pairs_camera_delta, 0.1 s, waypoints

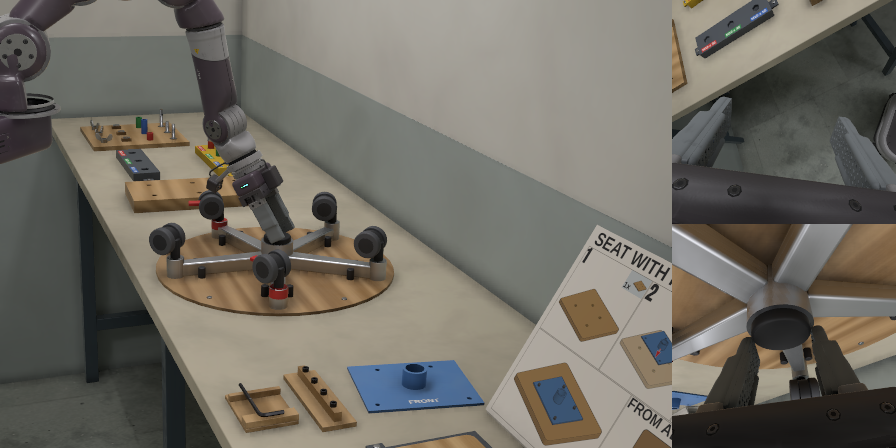R -104 11 1868, 45 88 15, 27 -30 92, 50. L -800 -283 2237, 61 64 46, -16 67 -72, 94. Base. Camera 1549, 4 -95 -32

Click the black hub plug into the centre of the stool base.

R: position x=-3 y=+15 z=+4 rotation rx=+0.1 ry=+0.1 rz=+1.0 grip=-10 | L: position x=+0 y=+0 z=+0 rotation rx=+0.1 ry=+0.0 rz=+0.1 | base forward=+0 left=+0 turn_left=+0.0
